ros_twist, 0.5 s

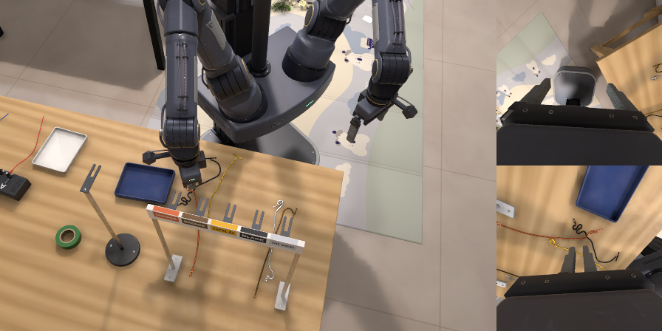R 258 -487 877, 0 0 -100, -92 39 0, 14. L 445 -25 932, 0 0 -100, 0 -100 0, 110. Camera 766 -743 1871, -39 35 -85, 64 77 3

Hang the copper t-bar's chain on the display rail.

right_twist: {linear: {x: -0.080, y: 0.006, z: -0.038}, angular: {x: 0.00, y: 0.00, z: -1.28}}
right_gripper: {position: 0.014}
left_twist: {linear: {x: 0.000, y: 0.000, z: 0.000}, angular: {x: 0.00, y: 0.00, z: 0.00}}
left_gripper: {position: 0.110}
